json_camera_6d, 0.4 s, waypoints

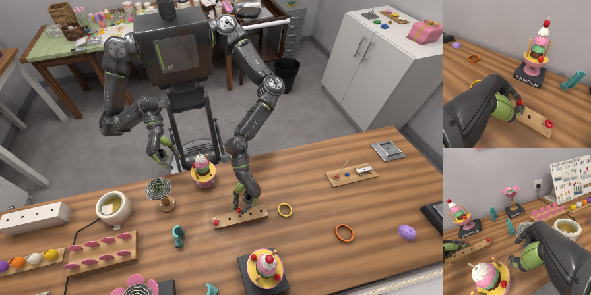R -171 50 790, 65 68 33, -48 71 -52, 18, tips 15 24 125, 15 71 126, 6 43 73, -10 40 66, -22 39 59. L 66 215 767, -34 91 25, -83 -41 37, 5, tips 15 -32 124, 16 -59 125, 6 -44 65, -9 -41 58, -21 -41 53. Base. Camera 820, -6 -62 -79
{"right": {"position": [-0.171, 0.050, 0.790], "rotation": [0.589, -0.180, -0.788, -0.477, 0.709, -0.519], "gripper": 0.018, "thumb": [0.015, 0.024, 0.125], "index": [0.015, 0.071, 0.126], "middle": [0.006, 0.043, 0.073], "ring": [-0.010, 0.040, 0.066], "little": [-0.022, 0.039, 0.059]}, "left": {"position": [0.066, 0.215, 0.767], "rotation": [-0.442, 0.083, -0.893, -0.831, -0.413, 0.373], "gripper": 0.005, "thumb": [0.015, -0.032, 0.124], "index": [0.016, -0.059, 0.125], "middle": [0.006, -0.044, 0.065], "ring": [-0.009, -0.041, 0.058], "little": [-0.021, -0.041, 0.053]}, "base": [0.000, 0.000, 0.000]}

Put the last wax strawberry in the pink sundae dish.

{"right": {"position": [-0.170, 0.052, 0.790], "rotation": [0.589, -0.180, -0.788, -0.479, 0.708, -0.519], "gripper": 0.018, "thumb": [0.015, 0.025, 0.124], "index": [0.015, 0.070, 0.126], "middle": [0.006, 0.043, 0.074], "ring": [-0.010, 0.040, 0.065], "little": [-0.022, 0.039, 0.059]}, "left": {"position": [0.053, 0.183, 0.743], "rotation": [-0.596, -0.018, -0.803, -0.649, -0.578, 0.494], "gripper": 0.000, "thumb": [0.017, -0.044, 0.120], "index": [0.018, -0.047, 0.121], "middle": [0.006, -0.045, 0.063], "ring": [-0.010, -0.042, 0.057], "little": [-0.021, -0.041, 0.052]}, "base": [0.000, 0.001, 0.000]}
